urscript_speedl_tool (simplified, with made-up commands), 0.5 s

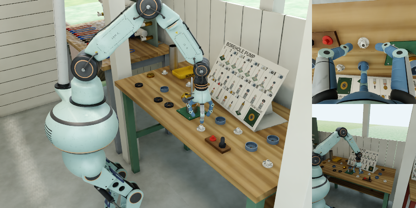R 170 807 1307, 0 100 0, 3 0 100, 62, tips 0 -39 147, 34 20 147, -34 20 146. Base. Camera 880, -3 49 87, 100 6 0

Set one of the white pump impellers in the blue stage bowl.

speedl(in_tool([0.000, 0.000, 0.070, 0.00, 0.00, 0.00]), a=5)
rq_move(200)
set_thumb([0.000, 0.033, 0.000])
set_index([-0.026, -0.015, 0.000])
set_middle([0.029, -0.016, 0.000])
set_base([0.000, 0.000, 0.000])
